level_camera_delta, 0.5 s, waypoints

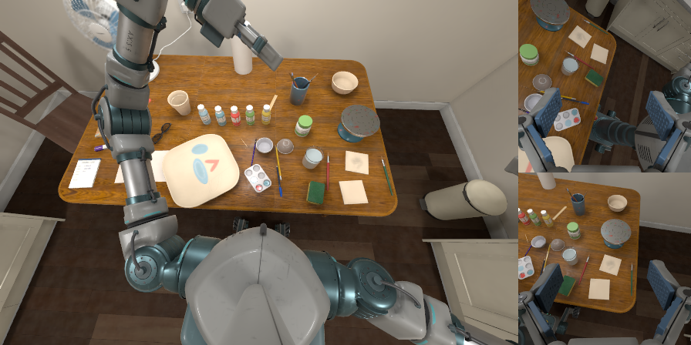R 442 242 119, -7 55 83, 99 -8 14, 96. L 23 242 335, 75 65 -13, 21 -43 -88, 96. Base. Camera 780, 0 93 36, 100 0 0

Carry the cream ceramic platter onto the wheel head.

R489516505498496502494 L488511495498495499494 B500500500
